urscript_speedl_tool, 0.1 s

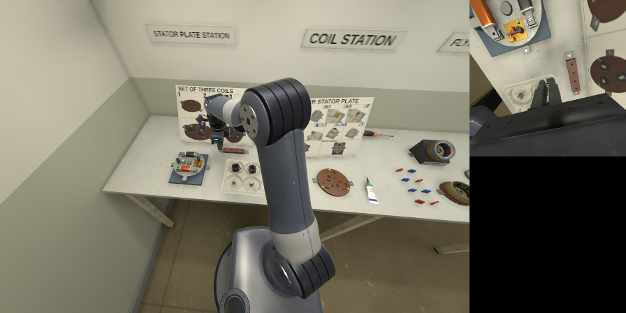R -67 557 485, 0 100 0, 9 0 100, 8. Base. Head 6 53. Camera 1531, 0 80 61, 100 0 0

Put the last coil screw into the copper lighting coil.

speedl(in_tool([0.222, -0.161, 0.015, 0.00, 0.00, 0.00]), a=5)
rq_move(255)
set_base([0.000, 0.000, 0.00])
set_head([0.00, 0.00])
